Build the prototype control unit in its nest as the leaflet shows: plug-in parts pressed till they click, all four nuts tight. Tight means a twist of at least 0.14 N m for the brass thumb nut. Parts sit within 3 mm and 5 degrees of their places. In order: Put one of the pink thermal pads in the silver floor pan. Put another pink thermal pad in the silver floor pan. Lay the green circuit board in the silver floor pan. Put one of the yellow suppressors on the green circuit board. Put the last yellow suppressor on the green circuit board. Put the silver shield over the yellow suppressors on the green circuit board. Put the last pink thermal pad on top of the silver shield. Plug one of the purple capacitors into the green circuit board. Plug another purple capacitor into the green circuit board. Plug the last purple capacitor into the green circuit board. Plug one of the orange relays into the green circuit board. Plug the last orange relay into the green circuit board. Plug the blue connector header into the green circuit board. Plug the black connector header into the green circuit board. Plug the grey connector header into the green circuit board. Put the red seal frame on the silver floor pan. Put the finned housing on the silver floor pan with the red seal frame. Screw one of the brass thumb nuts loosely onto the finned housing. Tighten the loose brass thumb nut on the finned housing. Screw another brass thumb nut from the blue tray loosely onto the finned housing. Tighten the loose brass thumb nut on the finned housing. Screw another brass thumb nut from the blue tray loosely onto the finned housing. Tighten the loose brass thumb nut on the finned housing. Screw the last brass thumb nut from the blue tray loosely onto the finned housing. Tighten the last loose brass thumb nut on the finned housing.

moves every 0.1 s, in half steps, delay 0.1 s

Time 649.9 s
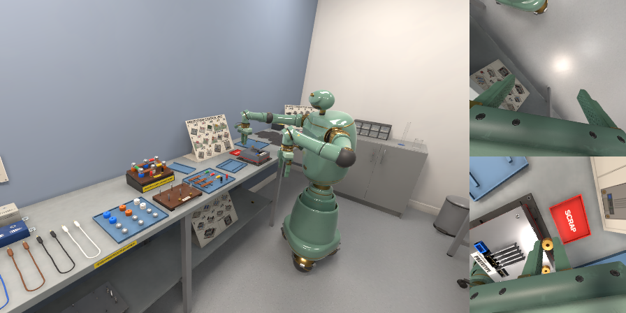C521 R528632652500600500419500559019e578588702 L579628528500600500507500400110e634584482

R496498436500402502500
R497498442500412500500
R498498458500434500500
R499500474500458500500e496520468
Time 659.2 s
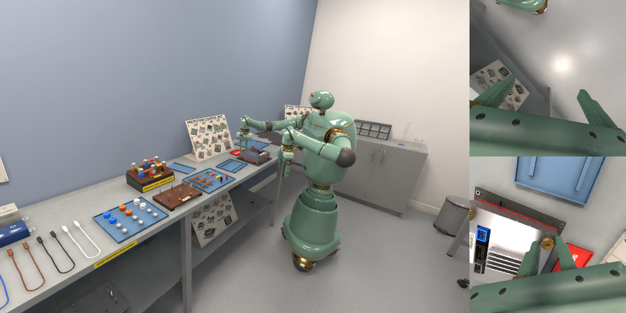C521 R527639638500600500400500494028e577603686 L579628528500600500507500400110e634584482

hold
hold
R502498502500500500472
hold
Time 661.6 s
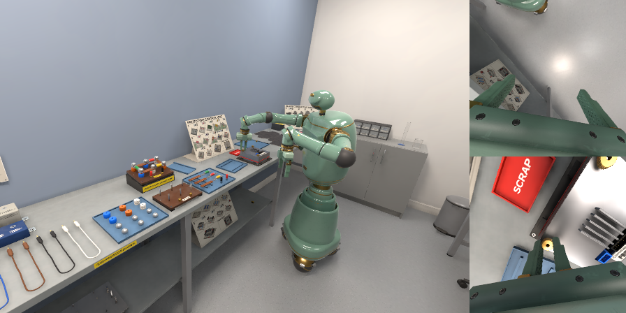C521 R527639638500600501599500489018e575582692 L579628528500600500507500400110e634584482

R502500500498616500500
R500500500500616500500
R500500500500614500500
R500500500498614500500
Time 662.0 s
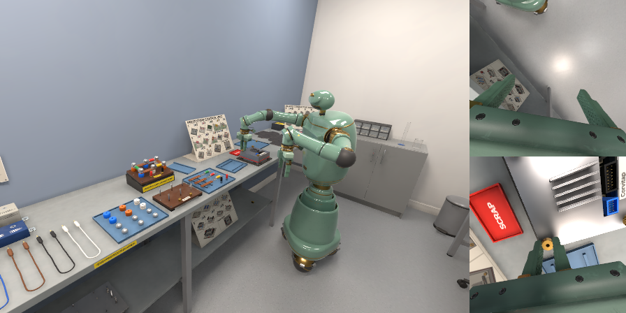C521 R527639638500600501556500417018e576577691 L579628528500600500507500400110e634584482

R500500500498614500500e503468495
R500500500500616500500
R500500500500614500500
R500500500500614500500
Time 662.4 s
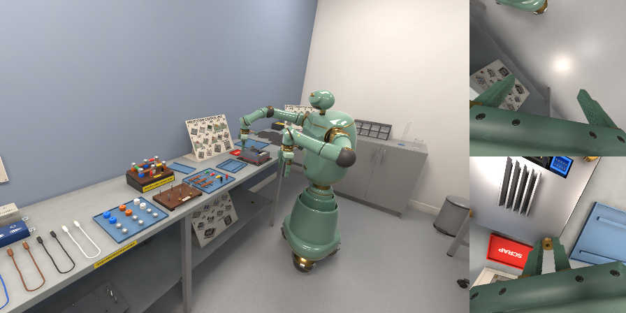C521 R527639638500600501475501403018e576571690 L579628528500600500507500400110e634584482

R500500500500616500500
R500500500500616500500
R500502502500616500500e506470487
R500502502500614502500
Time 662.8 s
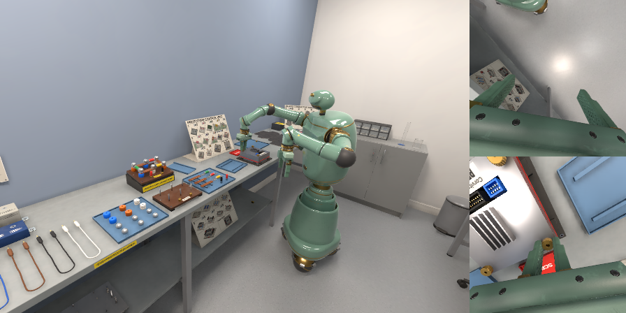C521 R527639638501600500410501456018e577565687 L579628528500600500507500400110e634584482

R500502502500608502500
R502502502500592500500e507470480
R502502502500564500500e507466472
R500502502500532500500
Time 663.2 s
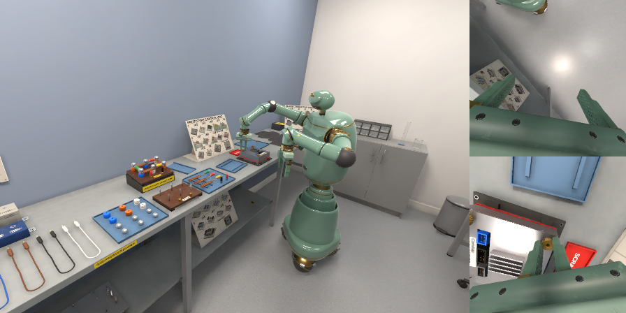C521 R527639638500600500402501522018e578558683 L579628528500600500507500400110e634584482

hold
hold
R500500502502498500515
R500500502502498500510
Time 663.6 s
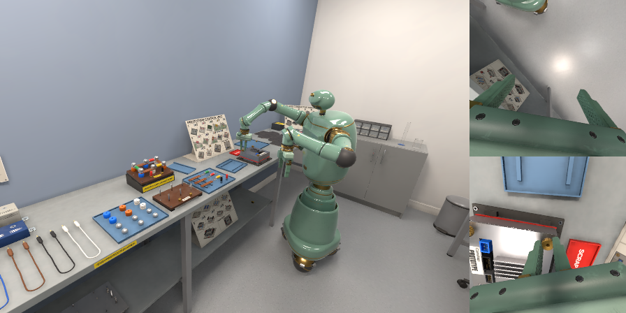C521 R527639638501600500403501526024e579558682 L579628528500600500507500400110e634584482

hold
R502500500
R502498500500494500500
R502496500500466500500e495520519
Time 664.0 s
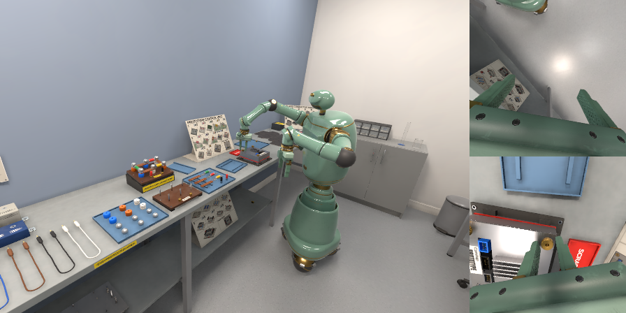C521 R527639638501600501403501524028e579558682 L579628528500600500507500400110e634584482

R502496500500434500500
R500498500500408500500
R500498500500392500500
R502498500500386500500
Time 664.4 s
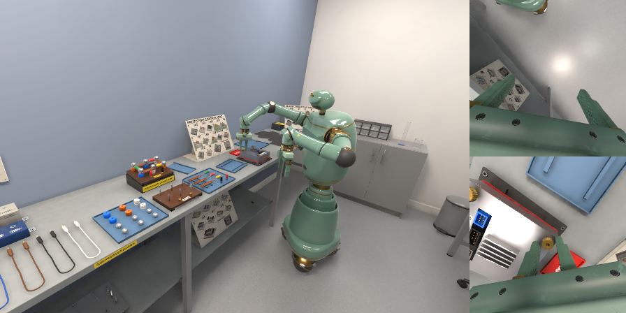C521 R527639638500600501407501462028e577564687 L579628528500600500507500400110e634584482

R502500502500386500500
R500500500500386500500e496526511
R500498500500386500500
R500498500500386500500
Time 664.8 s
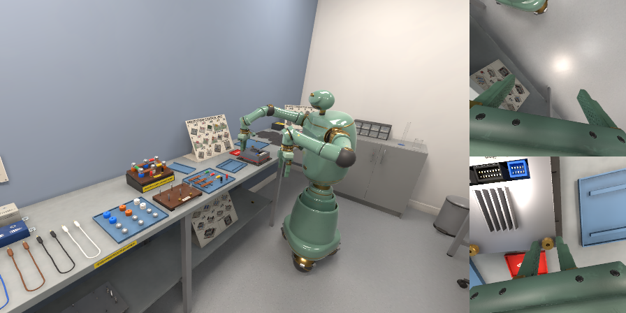C521 R527639638500600500468500405028e576570690 L579628528500600500507500400110e634584482

R502500500500384500500
R502500502500384500500
R502500500500384500500e499522504
R500500500502386500500
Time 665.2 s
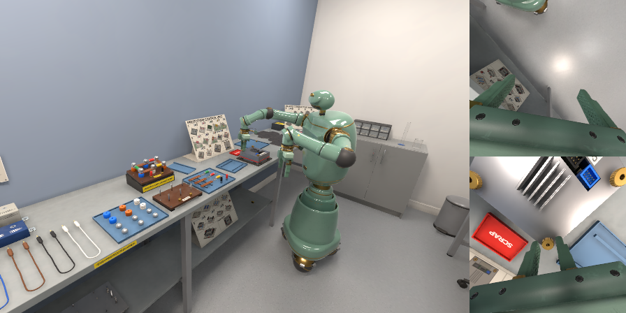C521 R527639638500600500551500414028e576576692 L579628528500600500507500400110e634584482

R500500500502384500500
R502500500500386500500
R502498500500384500500
R502498500500384500500
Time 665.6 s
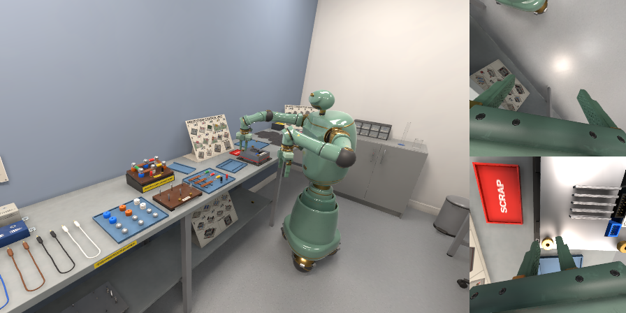C521 R527639638501600500599499483028e576582692 L579628528500600500507500400110e634584482

R500500500500386502500
R500500500500386502500
R500500500500384500500
R502500500500384500500
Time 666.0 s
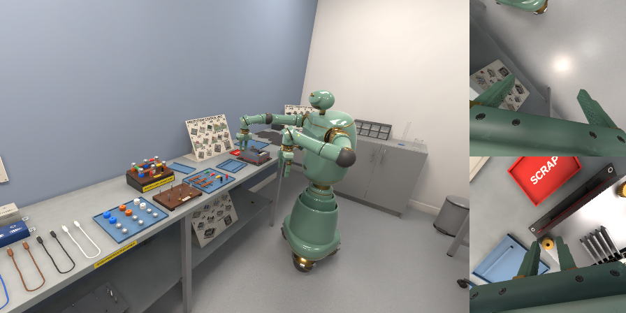C521 R527639638500600500577500564028e576588691 L579628528500600500507500400110e634584482

R502500500500386500500
R502498500500384502500
R500498500500384502500
R500500500500384500500
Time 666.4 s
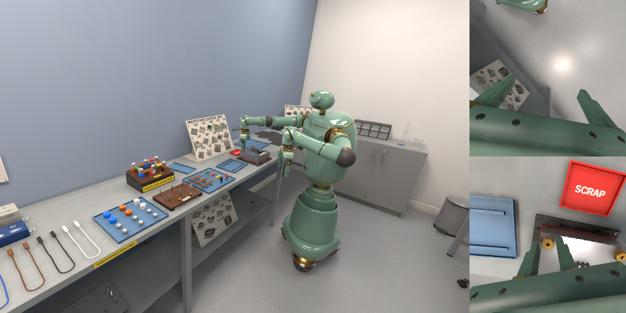C521 R527639638500600500502500600028e576593691 L579628528500600500507500400110e634584482

R502500500502386500500
R502500502500386502500
R502500500500386500500
R500500500500384500500
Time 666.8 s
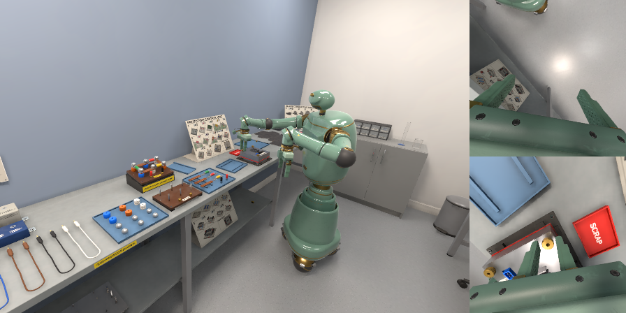C521 R527639638500600500426500567028e576599689 L579628528500600500507500400110e634584482

R500500500500388500500
R500502502500398502500
R502500500500416502500
R502500500500452500500
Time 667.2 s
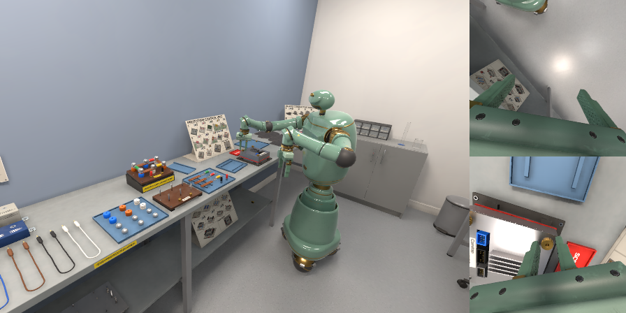C521 R527639638500600500400500499028e577603687 L579628528500600500507500400110e634584482

hold
hold
hold
R502498500500500500472
hold
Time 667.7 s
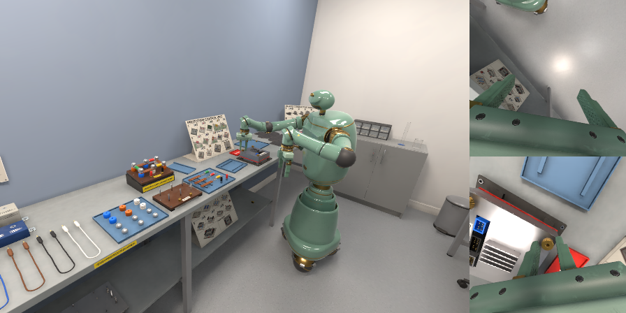C521 R527639638500600500400500492028e577604686 L579628528500600500507500400110e634584482

hold
hold
R500498500500518500500
R500498500500550500500
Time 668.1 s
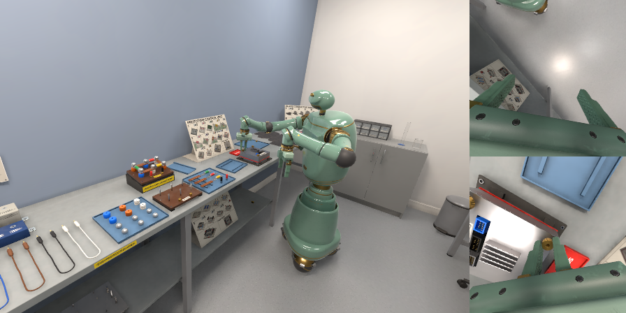C521 R527639638500600500400500493019e577603686 L579628528500600500507500400110e634584482

R500498500500582500500
R500498500500602500500
R502498500500612500500
R502498500500616500500
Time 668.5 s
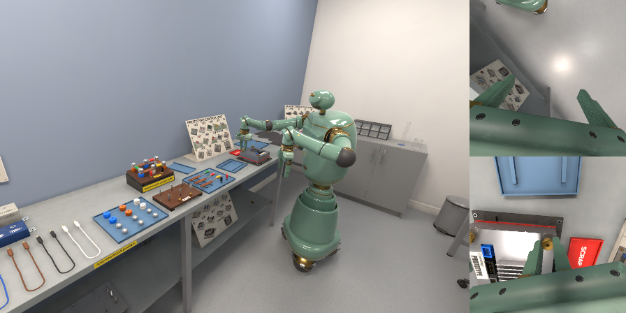C521 R527639638500600500416500554019e576599689 L579628528500600500507500400110e634584482

R502498500500616500500
R502498500500616500500
R502500500500614500500
R502500500500616500500
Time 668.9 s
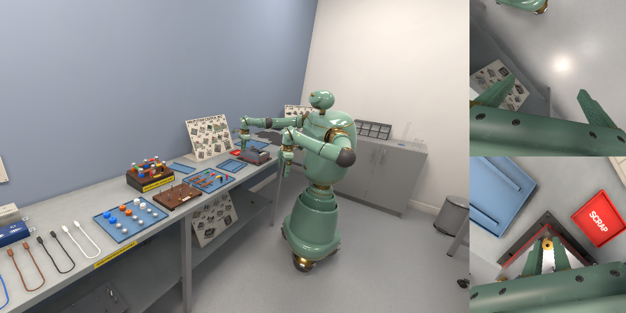C521 R527639638500600501486500599019e576593690 L579628528500600500507500400110e634584482

R502500500498618500500
R502500500498618500500
R502500500500616500500
R502500500500616500500
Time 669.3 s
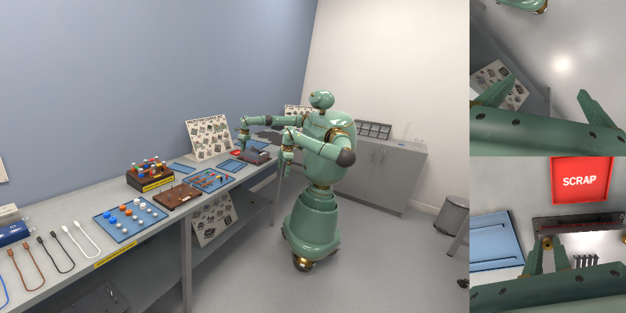C521 R527639638500600500566500575019e576588691 L579628528500600500507500400110e634584482

R502500500498616500500
R502500500498616500500
R502500500498614500500
R502500500500614500500
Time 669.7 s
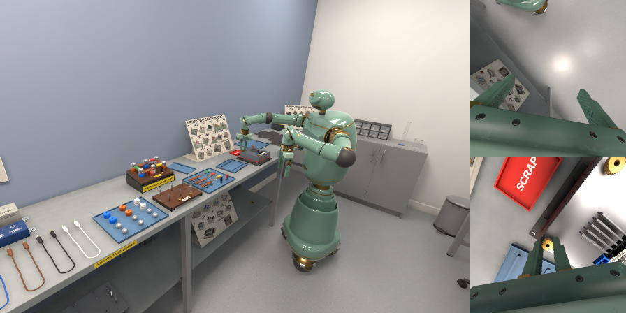C521 R527639638500600500600500498019e576583692 L579628528500600500507500400110e634584482

R500500500500616500500e499468496
R500500500500616500500
R500500500500616500500
R500500500498616500500
